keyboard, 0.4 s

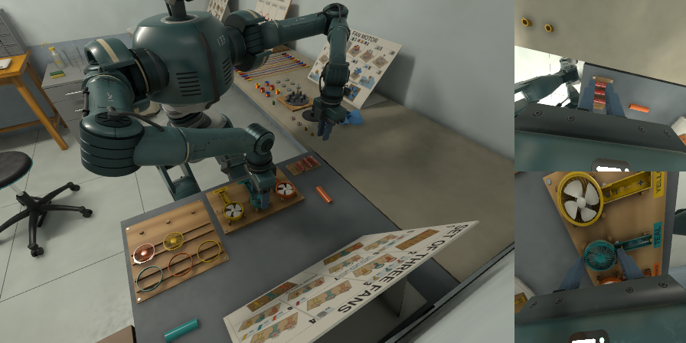R -2 552 471, 1 100 1, -40 0 92, 60. L 223 501 704, -1 100 0, 46 0 -89, 19. Base. Camera 592, -1 69 72, 100 2 0

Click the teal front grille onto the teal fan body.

R> r8
